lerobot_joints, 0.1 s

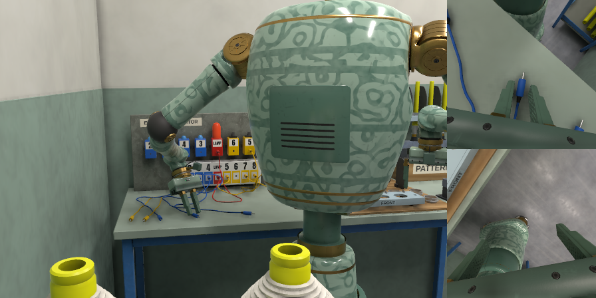R joints 37 50 -57 115 89 -110 90, 363 -241 133, 0 0 -100, 0 -100 0, 110. L joints -28 45 17 81 109 -109 -105, 138 478 22, -23 -47 -85, -91 42 1, 24. Torso joints 414. Base. Camera -1039 -239 470, 88 45 -17, 45 -89 -1
{"right_j1.pos": 36.5, "right_j2.pos": 49.6, "right_j3.pos": -57.3, "right_j4.pos": 115.0, "right_j5.pos": 88.7, "right_j6.pos": -110.0, "right_j7.pos": 90.2, "right_grip.pos": 100, "left_j1.pos": -27.7, "left_j2.pos": 44.6, "left_j3.pos": 16.8, "left_j4.pos": 81.0, "left_j5.pos": 109.1, "left_j6.pos": -108.6, "left_j7.pos": -105.0, "left_grip.pos": 22, "t1.pos": 414.2, "forward.pos": 0.0, "left.pos": 0.0, "turn_left.pos": 0.0}

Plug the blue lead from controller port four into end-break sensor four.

{"right_j1.pos": 36.5, "right_j2.pos": 49.6, "right_j3.pos": -57.3, "right_j4.pos": 114.9, "right_j5.pos": 88.7, "right_j6.pos": -110.0, "right_j7.pos": 90.2, "right_grip.pos": 100, "left_j1.pos": -27.0, "left_j2.pos": 44.0, "left_j3.pos": 16.4, "left_j4.pos": 80.1, "left_j5.pos": 108.1, "left_j6.pos": -108.1, "left_j7.pos": -105.8, "left_grip.pos": 22, "t1.pos": 414.3, "forward.pos": 0.0, "left.pos": 0.0, "turn_left.pos": 0.0}
